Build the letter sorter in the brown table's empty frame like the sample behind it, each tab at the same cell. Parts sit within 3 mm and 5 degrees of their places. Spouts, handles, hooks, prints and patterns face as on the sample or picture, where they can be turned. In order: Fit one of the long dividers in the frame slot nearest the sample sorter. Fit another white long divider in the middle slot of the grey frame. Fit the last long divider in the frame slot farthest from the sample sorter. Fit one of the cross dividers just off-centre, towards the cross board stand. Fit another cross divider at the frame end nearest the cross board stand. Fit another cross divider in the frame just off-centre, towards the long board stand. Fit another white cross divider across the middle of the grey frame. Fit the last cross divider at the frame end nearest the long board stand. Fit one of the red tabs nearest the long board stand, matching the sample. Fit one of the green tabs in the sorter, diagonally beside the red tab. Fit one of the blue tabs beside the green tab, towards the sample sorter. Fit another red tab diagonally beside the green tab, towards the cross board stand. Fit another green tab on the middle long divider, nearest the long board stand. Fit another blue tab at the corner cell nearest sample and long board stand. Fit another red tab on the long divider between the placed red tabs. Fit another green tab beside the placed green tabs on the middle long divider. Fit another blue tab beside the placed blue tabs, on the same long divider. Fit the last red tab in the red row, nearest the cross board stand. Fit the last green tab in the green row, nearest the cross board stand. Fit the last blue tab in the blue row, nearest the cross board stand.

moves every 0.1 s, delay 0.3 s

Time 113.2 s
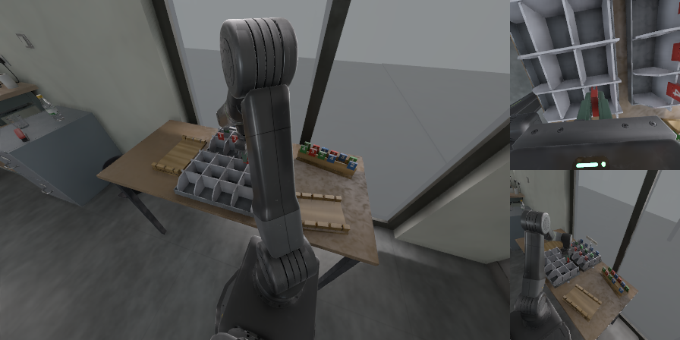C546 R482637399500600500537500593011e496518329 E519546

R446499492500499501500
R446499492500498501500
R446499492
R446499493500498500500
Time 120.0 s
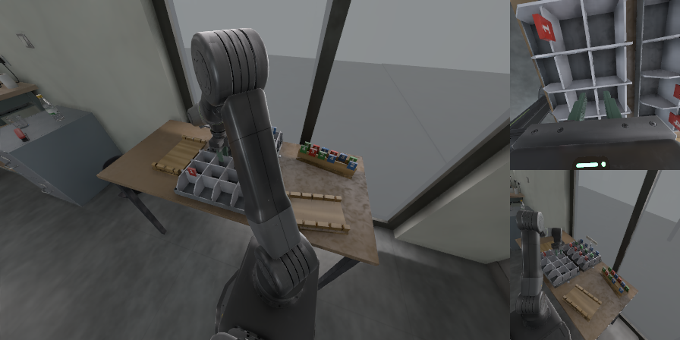C546 R462635401499600500536500593032e485522330 E519546

R553501510500502500500
R553501510500502500500
R553501511500502499500
R552501511500502499500
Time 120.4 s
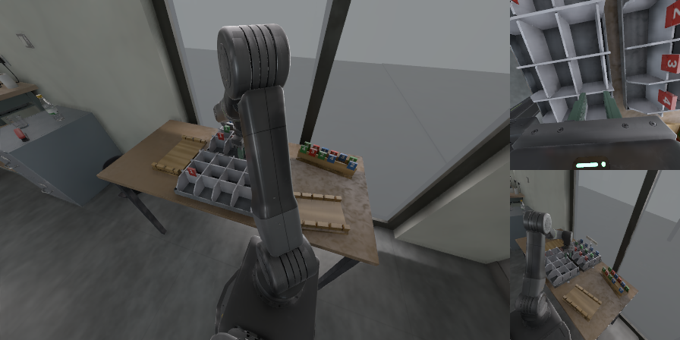C546 R484636406499600500539500592032e494520333 E519546

R552501510500502499500
R552501510501502500500
R552501511501502500500
R552501510500502499500
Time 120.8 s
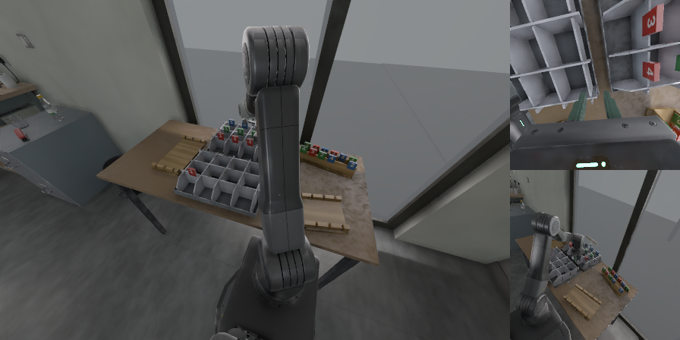C546 R507637411499600500542500591032e503521337 E519546

R552501510500502499500
R552501510
R552501510500502500500
R552501511
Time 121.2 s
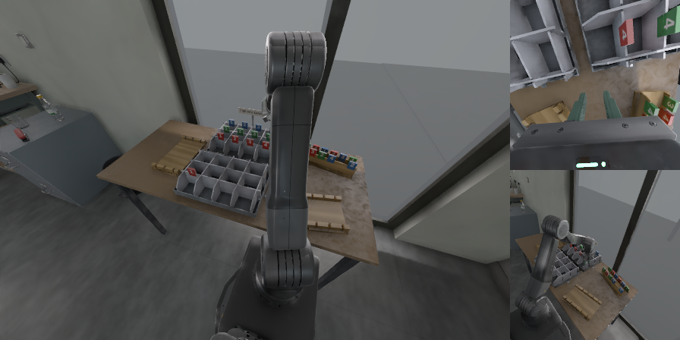C546 R529637416500600500544500590032e513523342 E519546

R552501510500502499500
R552501510501502499500
R551501510501502499500
R551501511500502500500
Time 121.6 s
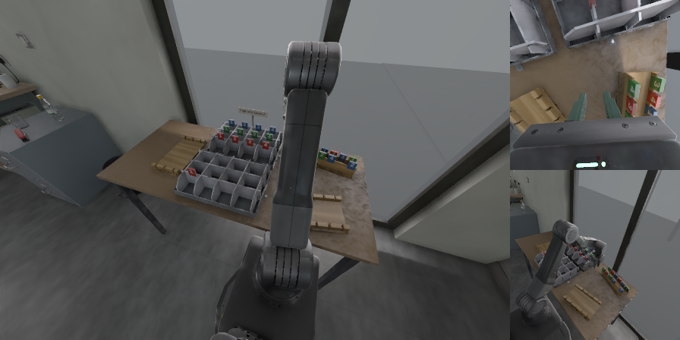C546 R552638421499600500546500589032e523528348 E519546

R549502510500502500500
R545504509500502499500
R535507507
R520509504
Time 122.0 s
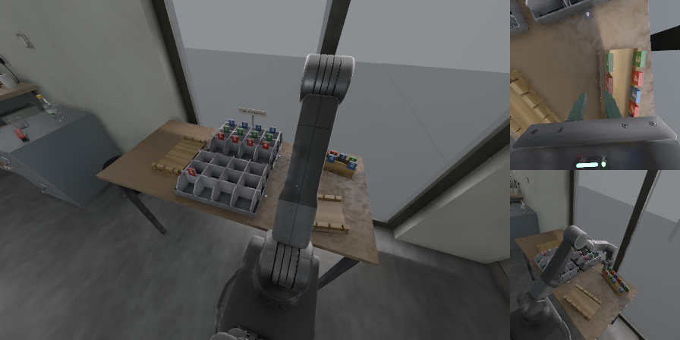C546 R575639426499600500549500587032e534534354 E519546

R508508501
hold
hold
hold
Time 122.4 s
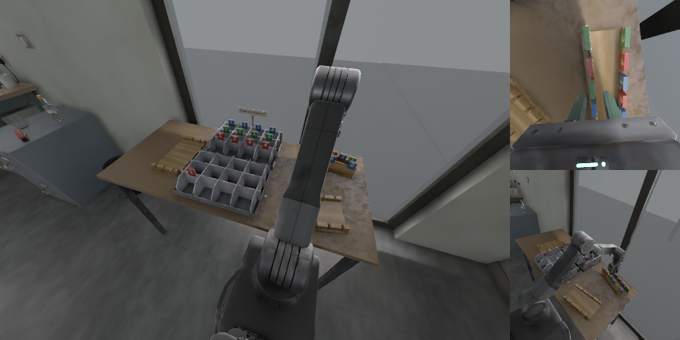C546 R587643428500600500550500586032e542541358 E519546

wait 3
R499499499
R498499498
hold
R499499499
hold
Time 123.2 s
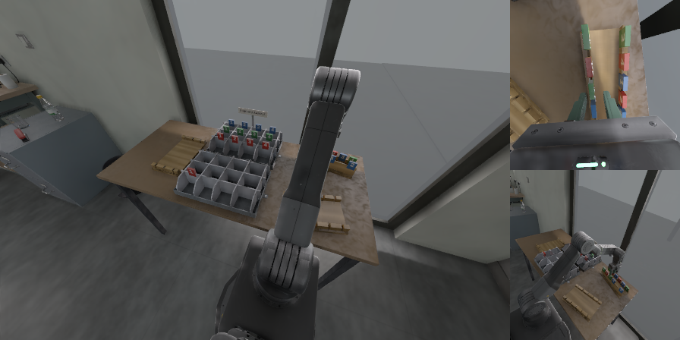C546 R587643428500600500550500586032e543542359 E519546

hold
R499505498
R497511496
R496518496
R497523497
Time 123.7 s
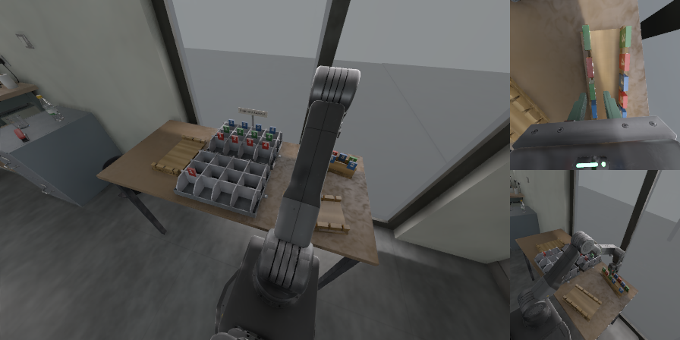C546 R587643428500600500550500586032e542542359 E519546

R499523498
R500518499
R500510499
R499503499
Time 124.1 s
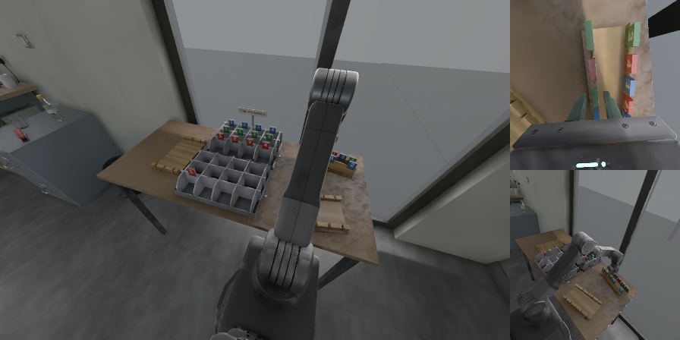C546 R586651427500600500550500586032e543544360 E519546

hold
R499499499500500500468
hold
hold
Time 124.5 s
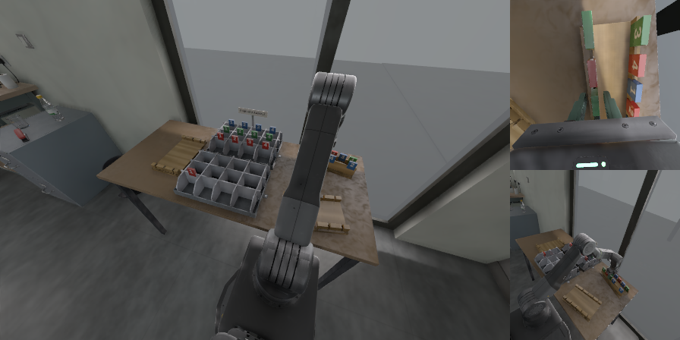C546 R586656427500600500550500586032e544546362 E519546

hold
hold
hold
hold
hold
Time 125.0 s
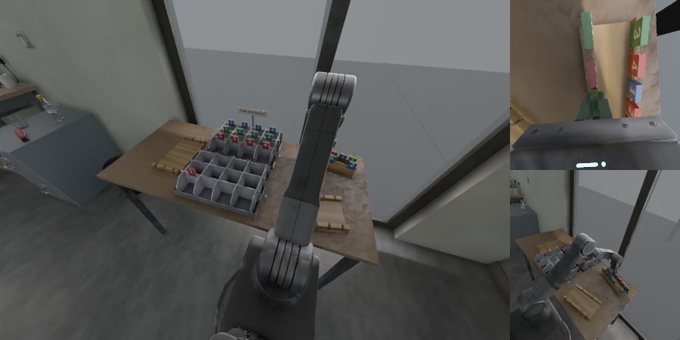C546 R586656427500600500550500586011e543546362 E519546

R500491499
R500482499
R499470499
R496463499
R480467496500499500500
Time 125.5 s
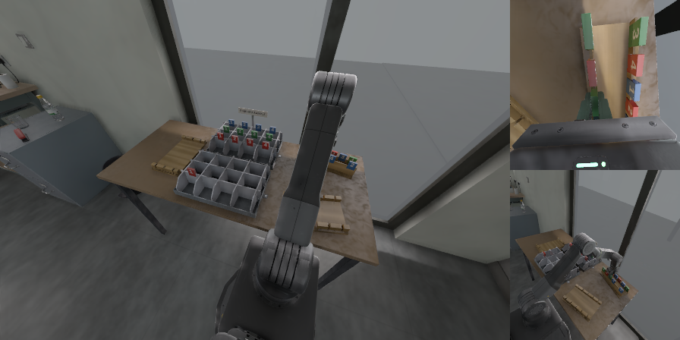C546 R586654427500600500550500586011e543545361 E519546

R462476492500498500500
R450487491500498500500
R446495490500498500500
R445499490500498500500
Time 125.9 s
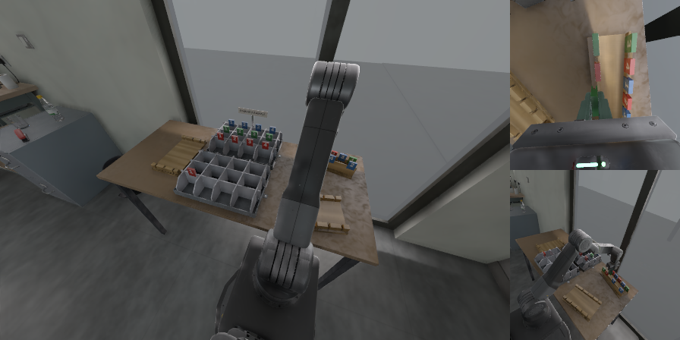C546 R580640426500600500549500587011e540539356 E519546

R445499489500497501500
R445499489500497501500
R445499489500498500500
R446499490500498500500
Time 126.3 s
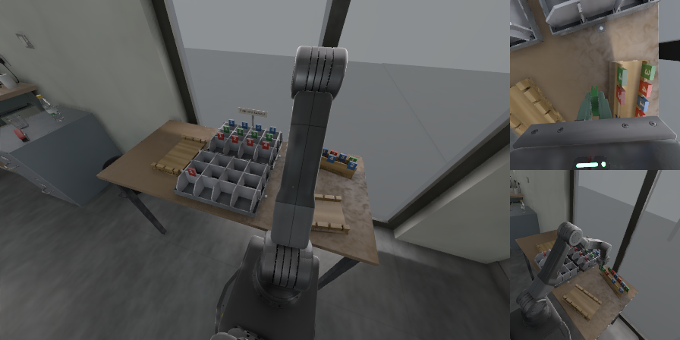C546 R557638422501600500547499588011e528530350 E519546

R446499490500497501500
R446499489500497501500
R446498489
R445498490500498500500
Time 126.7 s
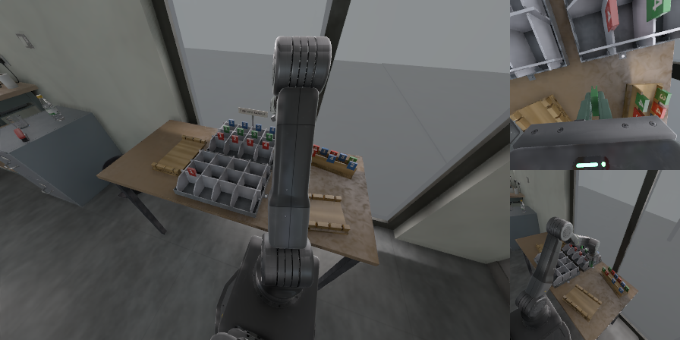C546 R533638418501600500543499590011e517525345 E519546

R445499490500497500500
R446499489500497501500
R447499489500498501500
R446499489500498501500
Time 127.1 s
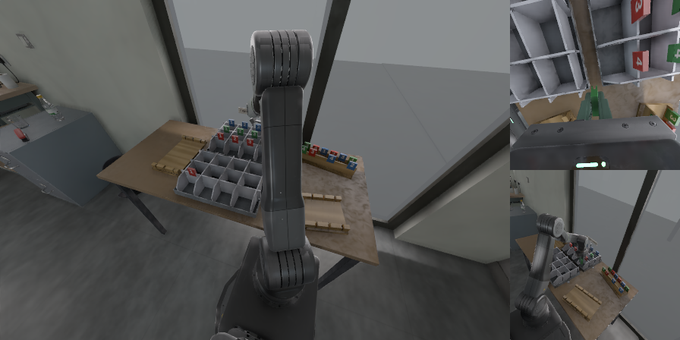C546 R509638414501600500540499592011e506523340 E519546

R446499489500497501500
R446499489500497500500
R446499489500498500500
R446499489500498501500
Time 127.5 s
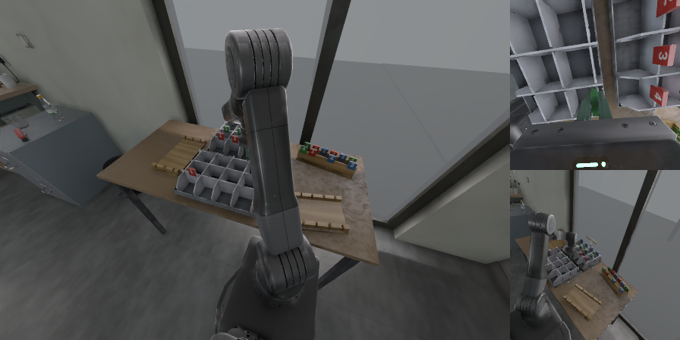C546 R486638409500600500537499593011e496522337 E519546

R448499490500498501500
R454505491500498501500
R462511492500498500500
R478514495
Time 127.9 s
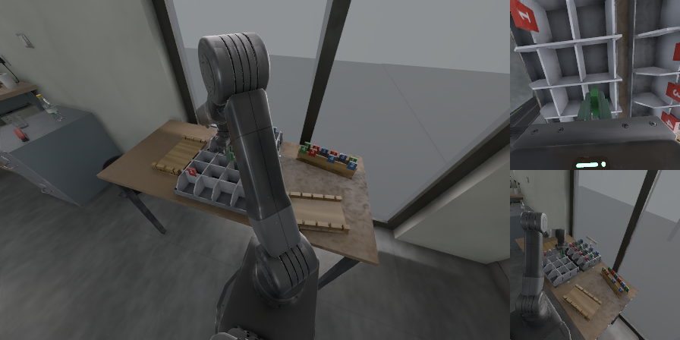C546 R462638405501600500533499594011e486523334 E519546

R493512498
R500507500500500501500
hold
hold
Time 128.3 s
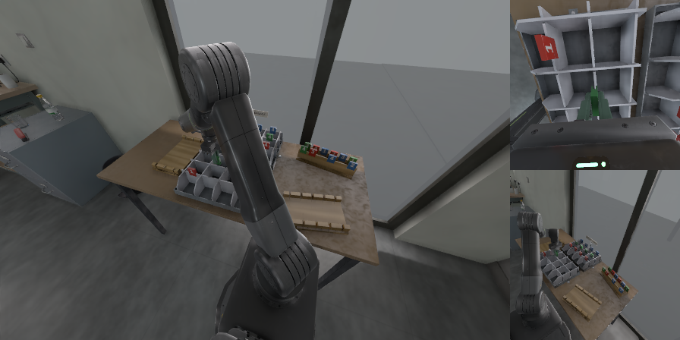C546 R449643402501600500531499595011e478527335 E519546

hold
R501499499
hold
R502499499
hold
R502499499
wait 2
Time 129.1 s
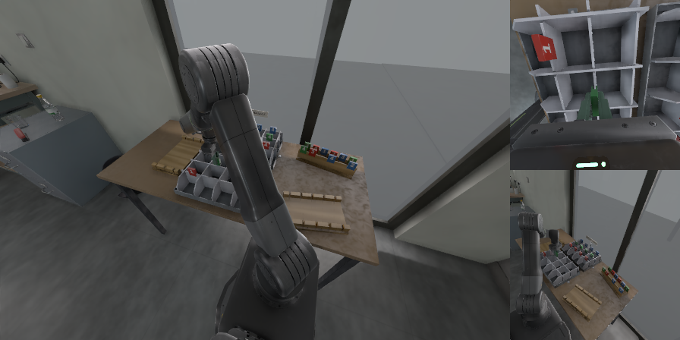C546 R449644403500600500531500595011e477527336 E519546

R501502500
R501505500500500501500
R500507500
R500507500
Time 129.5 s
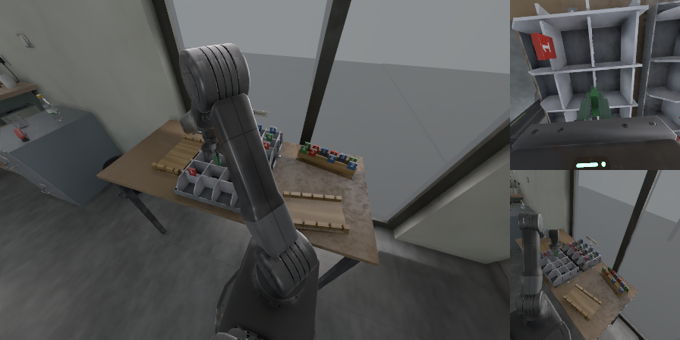C546 R449644403500600500531500595011e477527336 E519546

R501508499
R501508499
R501509499
R501509499
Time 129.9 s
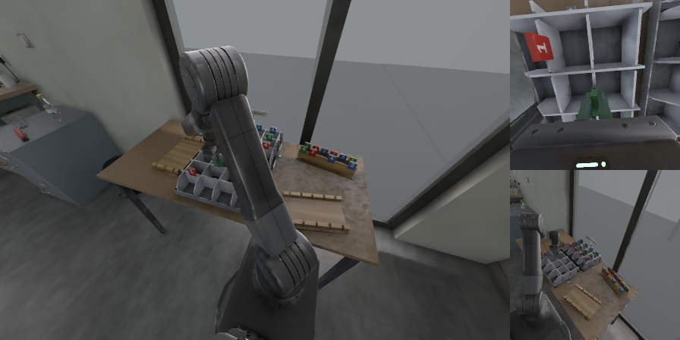C546 R449647403500600500531500595011e477529337 E519546

R501507499
hold
hold
R499501500
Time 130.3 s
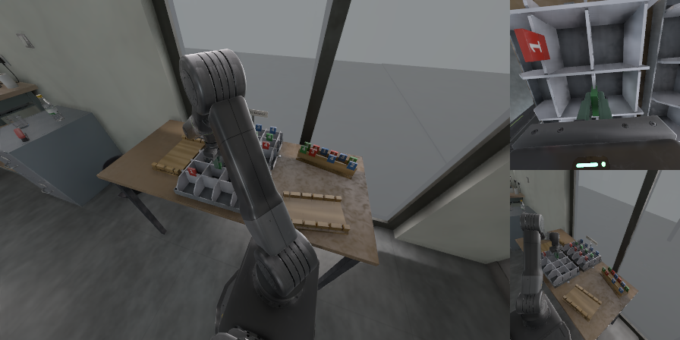C546 R449651403500600500531500595011e476530339 E519546

R498500500
R497500500
R497500500
hold
hold
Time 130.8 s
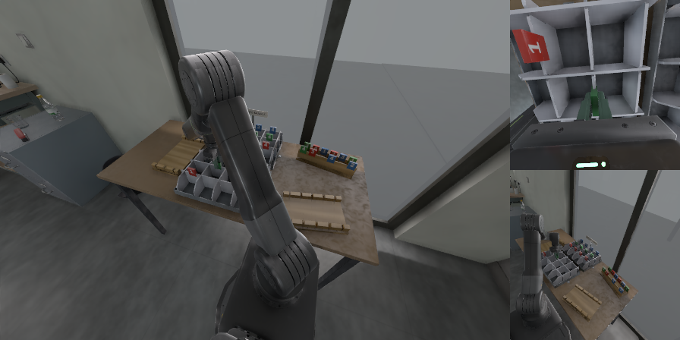C546 R448651403500600500531500595011e475531339 E519546

R501500499
R502501499
hold
hold
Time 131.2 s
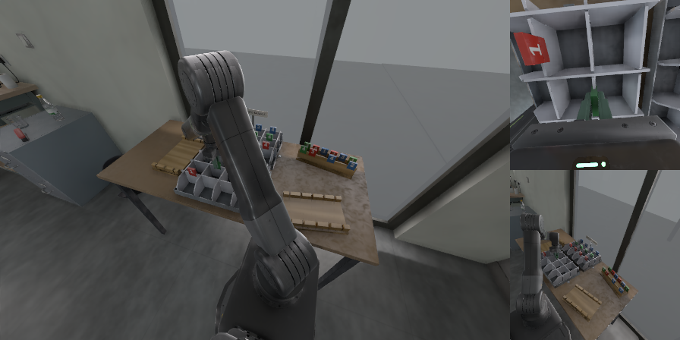C546 R448651403500600500531500595011e475531339 E519546

R501499499
hold
hold
hold
R500499499500500500521
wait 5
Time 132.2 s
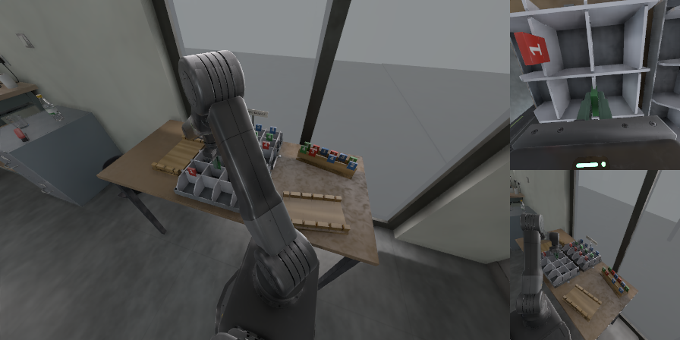C546 R448651403500600500531500595011e475531339 E519546

R501497499
R502491499
R503480499
R503465499
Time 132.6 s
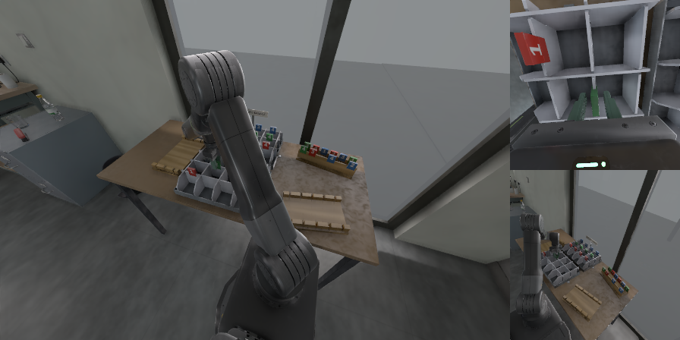C546 R448651403500600500531500595032e475531339 E519546

R511461499500501500500
R529471500
R545485501500502500500
R552495501500502500500
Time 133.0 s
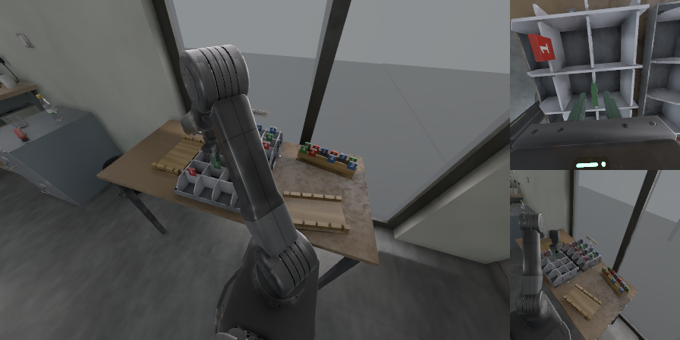C546 R449642403500600500531500595032e478527335 E519546

R554500501500502500500
R554501501500502499500
R554501501500502499500
R554501501500502500500
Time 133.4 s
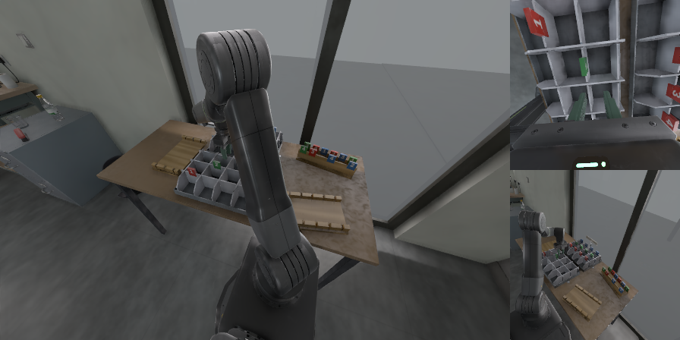C546 R465634404499600500534500594032e488522332 E519546

R554501501500502500500
R554501500
R554502500500502499500
R554501501
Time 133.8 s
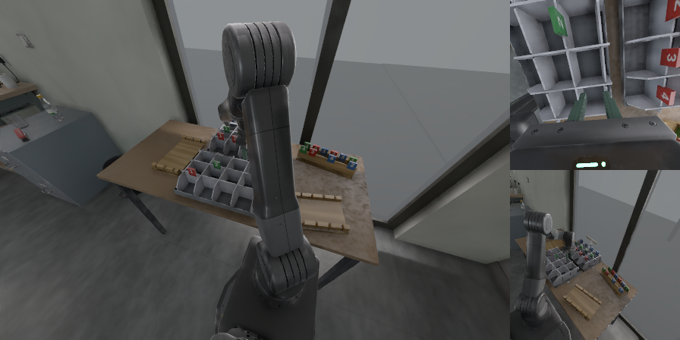C546 R488635405499600500536500593032e498519332 E519546

R554501501500502500500
R553501501501502500500
R553501501501502499500
R553501501500502499500
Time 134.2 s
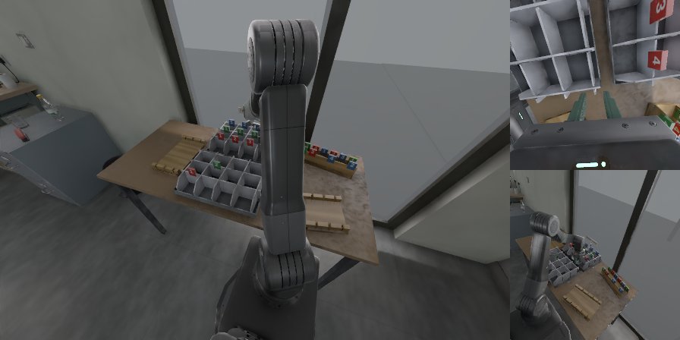C546 R512636405499600500539500592032e507519333 E519546

R554501501
R554502501500502500500
R553501500500502499500
R553501500500502499500
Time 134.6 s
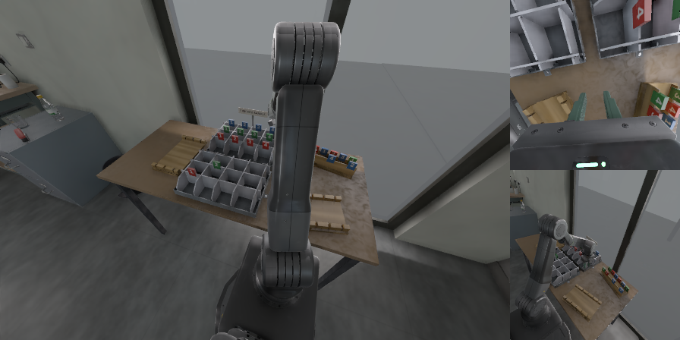C546 R535637406499600500541500591032e516520336 E519546

R553501501500502499500
R553501501500502500500
R553501501500502500500
R553501501501502499500
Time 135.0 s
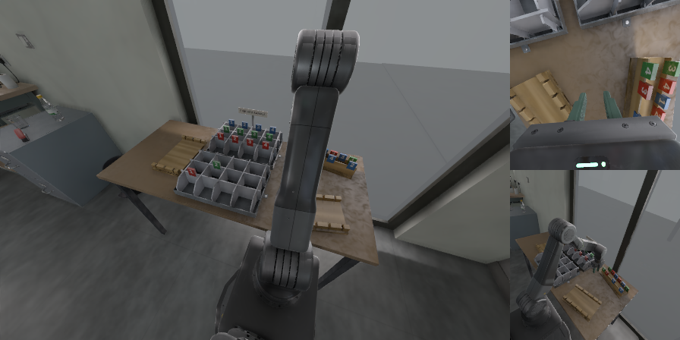C546 R558638407499600500544500590032e527523340 E519546

R552502501501502499500
R552502501
R553501501500502500500
R553501501
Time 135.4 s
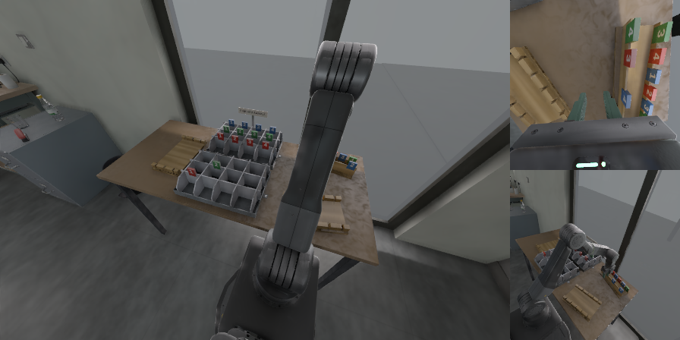C546 R582638408499600500547500588032e538528344 E519546

R551502501500502499500
R545504501500502499500
R535507500
R520509500
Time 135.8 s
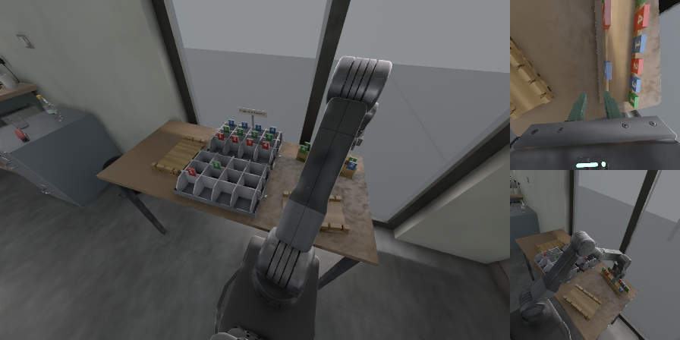C546 R605639408499600500549500587032e551536348 E519546

R508508500
hold
R499500499
hold
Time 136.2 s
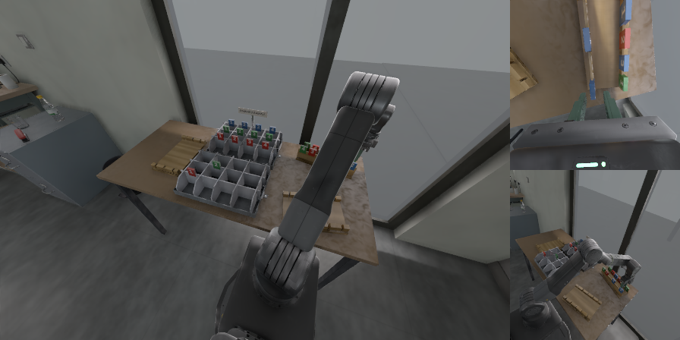C546 R620643409499600500550500586032e560543351 E519546

hold
hold
hold
R497499500
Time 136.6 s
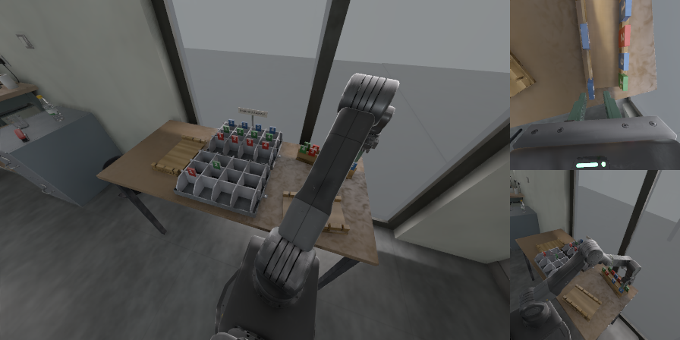C546 R621644409500600500550500586032e561544351 E519546

hold
R498499500
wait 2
R497505497500501500500
R496511495
R496518495
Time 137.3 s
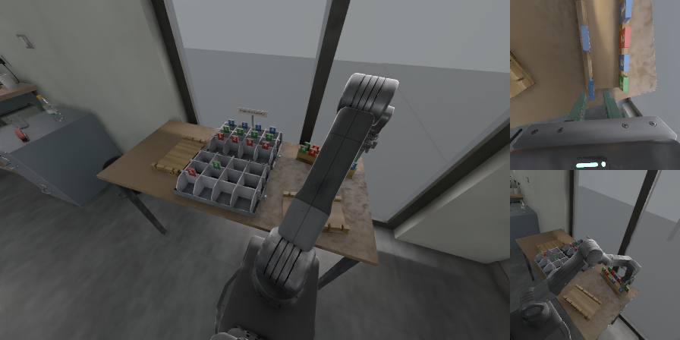C546 R620644409500600500550500586032e560544351 E519546

R497522496
R499520498
R499515499
R499508499
